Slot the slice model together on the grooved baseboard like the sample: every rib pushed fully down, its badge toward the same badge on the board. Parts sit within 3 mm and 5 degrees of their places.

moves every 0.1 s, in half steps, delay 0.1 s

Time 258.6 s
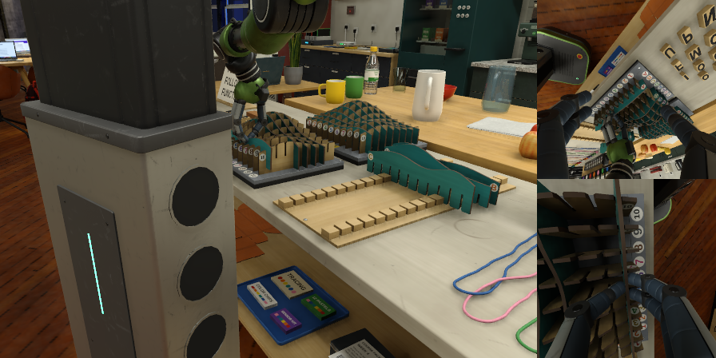C521 R486573510488599488415484450003t500490645i512510646m488510647e509494429 L438543532543590503535480592094t500556646i512445647m488445646e447519441

hold
Rt500497500i500502500
Ri500501500
Rt500498500m500501500
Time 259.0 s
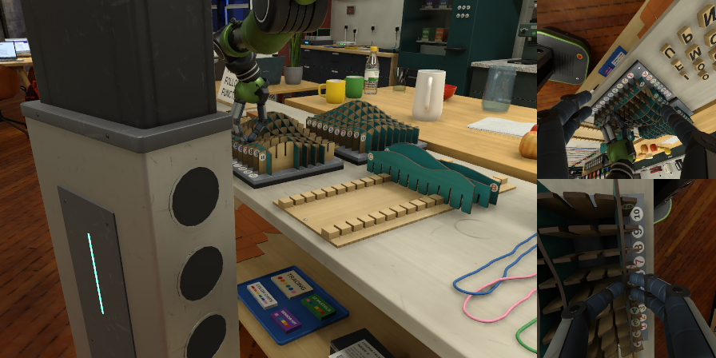C521 R486573510488599488415484450009t500487645i512513646m488513647e509494430 L438543532543590503535480592094t500556646i512445647m488445646e447519441

hold
Rt500499500i500501500
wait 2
R494494492
R484492487
R480492485
R483498486
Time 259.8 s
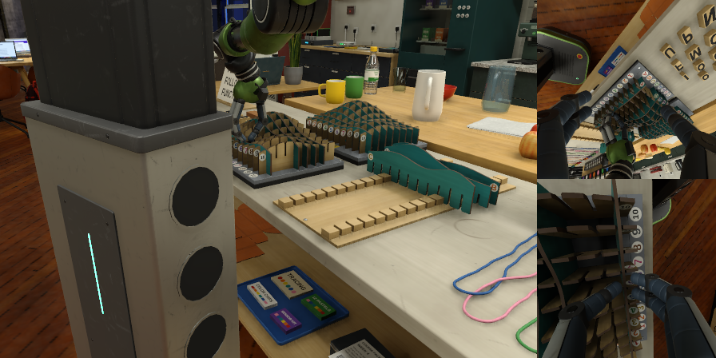C521 R485572510488599488415484450012t500485645i512514646m488514647e508494429 L438543532543590503535480592094t500556646i512445647m488445646e447519441

R490502490
R494506492
hold
R499502496
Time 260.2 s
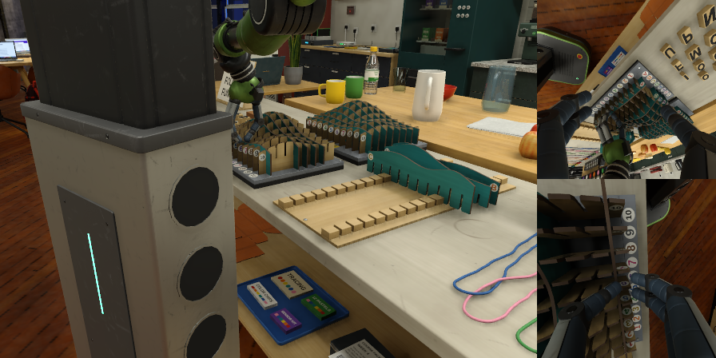C521 R483572508488599489415484450013t500484645i512514646m488514647e508495428 L438543532543590503535480592094t500556646i512445647m488445646e447519441

R499492496
R501478494
R509454492
R527434485t500501500
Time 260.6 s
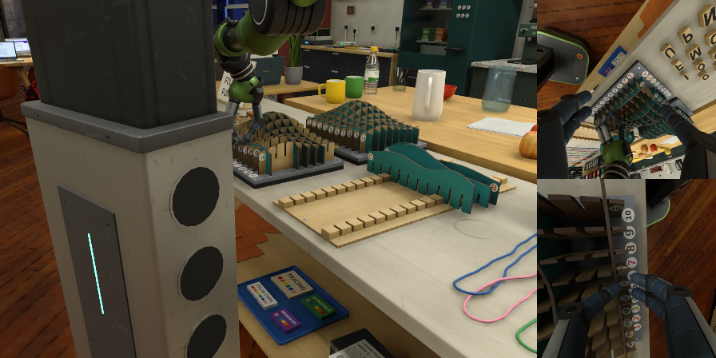C521 R483571508488599488415484450013t500484645i512514646m488514647e508495428 L438543532543590503535480592094t500556646i512445647m488445646e447519441

R565436469
R602450454501500502500
R635472440
R650486433501500502500
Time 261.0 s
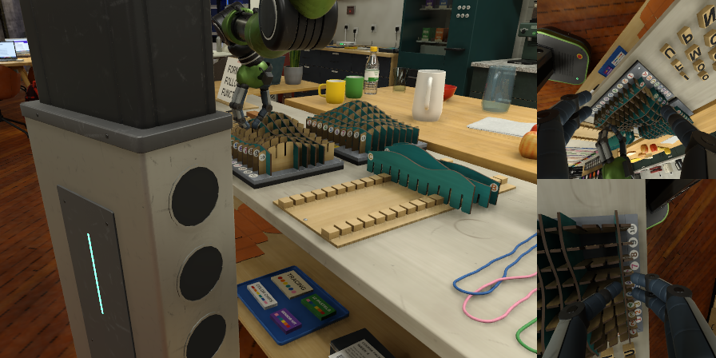C521 R490562505488599489415484450012t500485645i512514646m488514647e513502421 L437543532543590503535480592094t500556646i512445647m488445646e447519441

R656494431
R657496430501500502500
R657498430
R657498430
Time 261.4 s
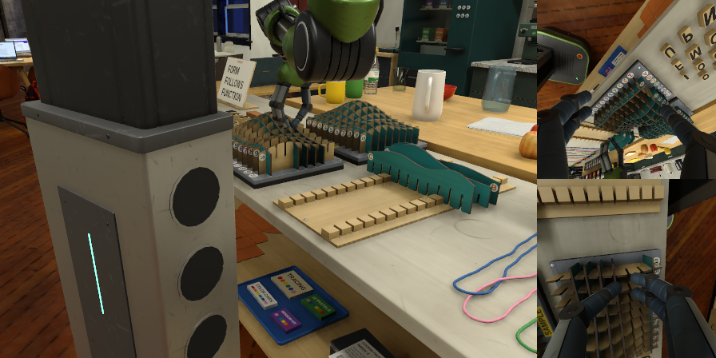C521 R515560494486599490415483450012t500485645i512514646m488514647e525511407 L438543532543590503535480592094t500556646i512445647m488445646e447519441

R657498430502500499500
R657498430
R656498431503500500500
R656500431
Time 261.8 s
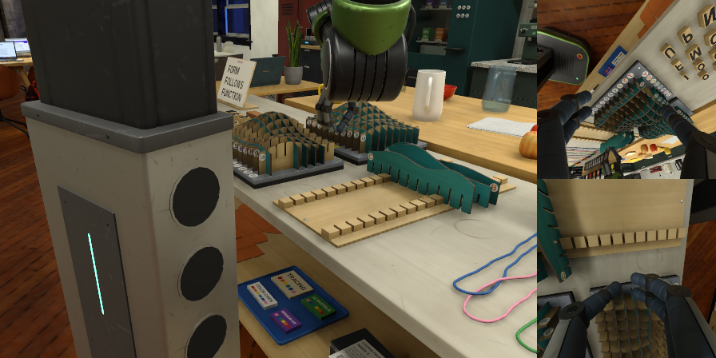C521 R541560483486599491415483450012t500485645i512514646m488514647e533516395 L438543532543590503535480592094t500556646i512445647m488445646e447519441

R657502432501502502500
R654506432
R642520437
R623536445502500499500
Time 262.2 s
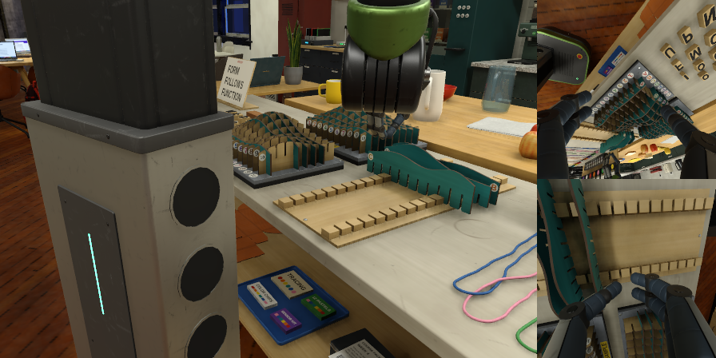C521 R567560473484598492415482450012t500485645i512514646m488514647e537518387 L438543532543590503535480592094t500556646i512445647m488445646e447519441

R586552460
R552556475
R521548488
R506534495
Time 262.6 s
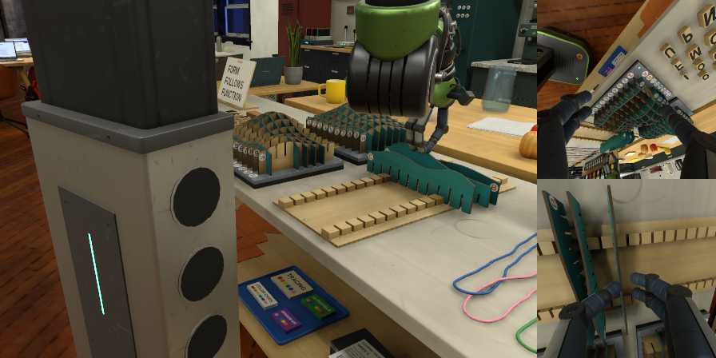C521 R584567466484598492415482450012t500485645i512514646m488514647e540518384 L438543532543590503535480592094t500556646i512445647m488445646e447519441

R500518497
R499508498500500500500
hold
hold
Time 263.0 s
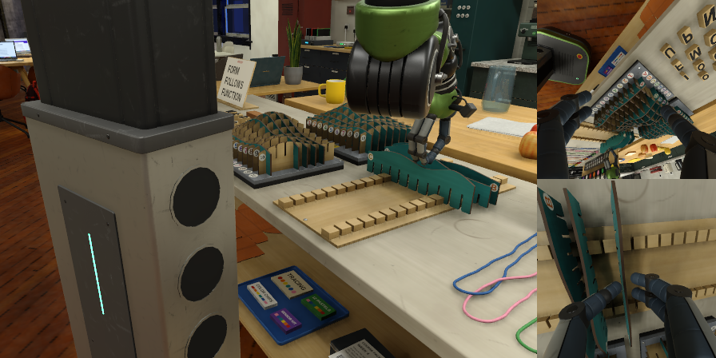C521 R585572465485598492415483450012t500485645i512514646m488514647e540518384 L438543532543590503535480592094t500556646i512445647m488445646e447519441

hold
R500508497
R499518496
R499526496501500502500
R499526496
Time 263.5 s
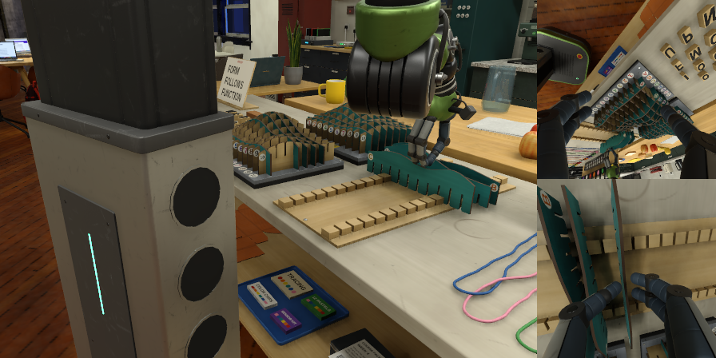C521 R585573465485598492415483450012t500485645i512514646m488514647e539518384 L438543532543590503535480592094t500556646i512445647m488445646e447519441

R500520497
R500514497t500504500i500497500m500496500
Rt500505500i500496500m500495500
Rt500505500i500496500m500495500
